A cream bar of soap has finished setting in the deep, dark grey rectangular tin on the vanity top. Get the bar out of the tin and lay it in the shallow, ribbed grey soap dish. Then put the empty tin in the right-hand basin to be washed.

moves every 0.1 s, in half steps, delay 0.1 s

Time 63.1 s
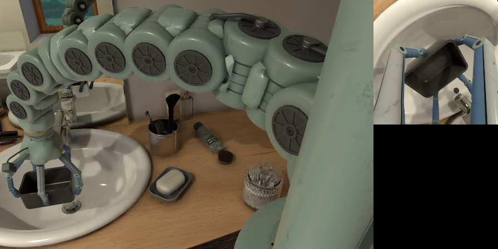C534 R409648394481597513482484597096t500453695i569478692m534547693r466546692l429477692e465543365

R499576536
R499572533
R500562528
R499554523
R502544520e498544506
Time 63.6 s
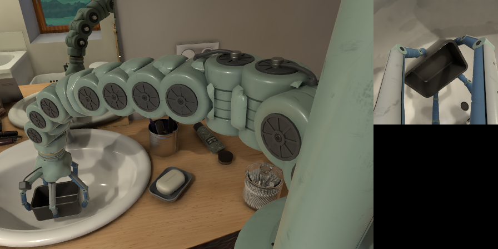C534 R408668401480597512482484597096t500453695i569478692m534547693r466546692l429477692e464564371

R500534513e490528500
R501524508e491514498
R501514506e494508498
R500508503e493502496
R499504502e493500496
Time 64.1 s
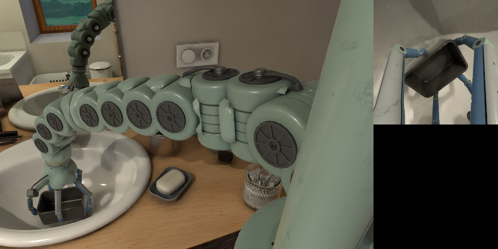C534 R408676404480597513482484597096t500453695i569478692m534547693r466546692l429477692e463572372

hold
R502500501
hold
hold
Rt500481499i510497500m509512500r490514500l492497500
Rt500477500m511516499r489515499
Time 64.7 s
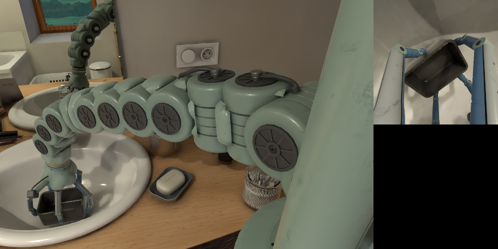C534 R408677404480597513482483597096t500453695i569478692m534547693r466546692l429477692e462572371

Rt500476499i509497499m511516498r489516498
R501502498t500487497m505507498
Rt500503497m499499500r500499500
Rt500507498m497496500r503496501
Rt500508499
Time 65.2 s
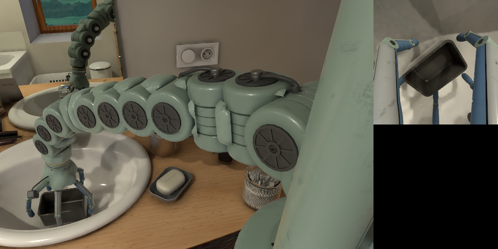C534 R408677404480597513482483597138t500429693i580474691m545562691r455562691l421474692e462572371

R500500500t500508499
Rt500507499
Rt500506499
hold
hold
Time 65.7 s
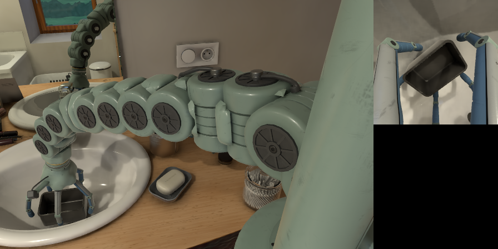C534 R408677404480597513482483597123t500442691i580474691m543559691r457559692l421474692e462572371

R500494500
R500484500
R501472498t500499500
R501460496
R500444490
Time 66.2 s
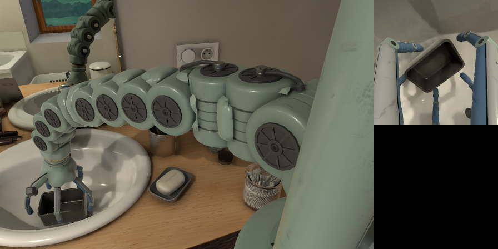C534 R408673403480597513482483597122t500443691i580474691m543559691r457559692l421474692e462569371

R501432483
R506428474
R506418471
R505412468
R507408467500500497500
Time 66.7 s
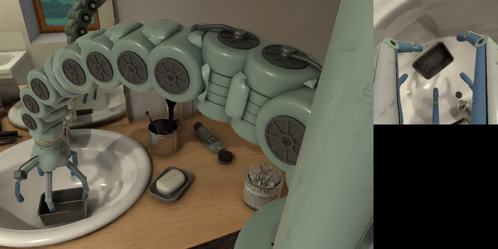C534 R409653398479597514483482597123t500442691i580474691m543559691r457559692l421474692e462548367

R503402471
R503402474
R502410478
R502426481
R500446487
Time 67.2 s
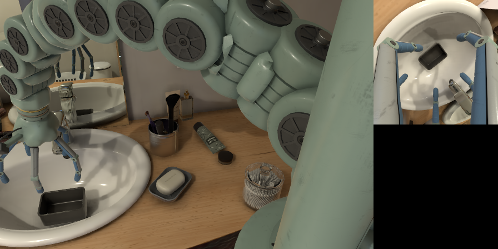C534 R411628391480597514483482597123t500442691i580474691m543559691r457559692l421474692e464525358

R500468490
R501484496
hold
hold
hold
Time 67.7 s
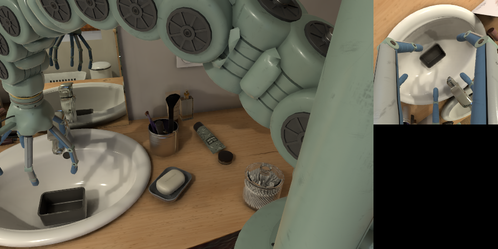C534 R411622389480597514482483597123t500442691i580474691m543559691r457559692l421474692e465519355

hold
hold
hold
hold
hold
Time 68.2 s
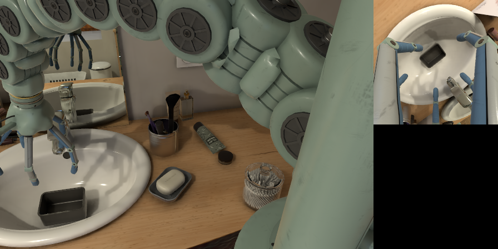C534 R411622389480597514482483597123t500442691i580474691m543559691r457559692l421474692e465519355

hold
hold
hold
hold
hold
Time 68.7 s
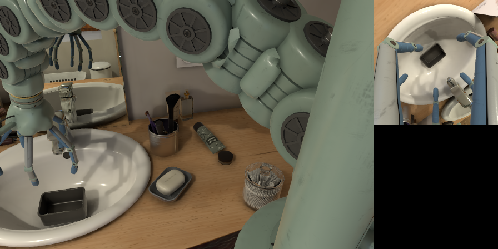C534 R411622389480597514482483597123t500442691i580474691m543559691r457559692l421474692e465519355

done
